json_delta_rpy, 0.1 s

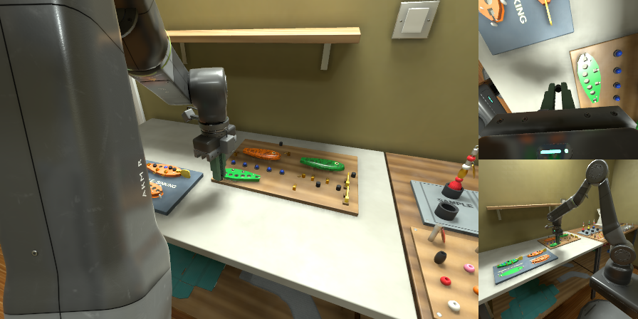R 504 127 71, 0 -1 -100, 98 -17 0, 11. Base. Camera 67 -121 421, 78 34 -53, 38 -93 -3

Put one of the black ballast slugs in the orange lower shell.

{"arm": {"position": {"x": -12.1, "y": 28.1, "z": 0.5}, "rotation": {"roll": 0.0, "pitch": 0.0, "yaw": -0.8}, "grip": 0.07}}
